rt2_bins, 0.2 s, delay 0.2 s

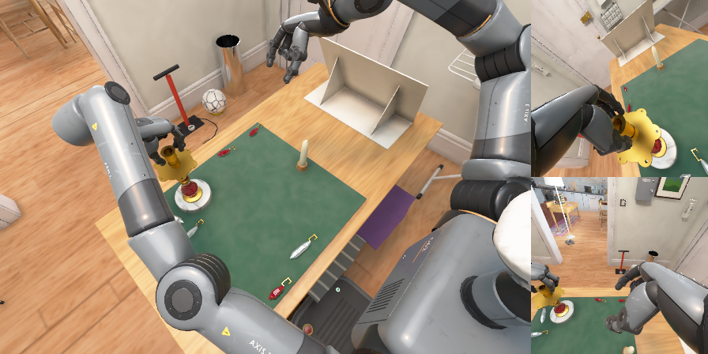R 573 -134 421, 12 47 -88, 93 -37 -8, 33, tips 17 13 123, 27 80 125, 6 44 75, -13 40 67. L 709 139 255, 0 0 -100, -19 98 -1, 42, tips 17 -17 124, 26 -75 125, 6 -76 124, -13 -40 63. Camera 240 243 762, 39 -37 -84, -72 -70 -3

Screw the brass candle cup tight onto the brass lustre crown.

0 128 128 128 128 128 128 168 128 128 128 128 128 128 128 128 128 128 128 128 128 128 129 128 128 183 149 128 128 128 128 128 128 128 128 128 128 128 128
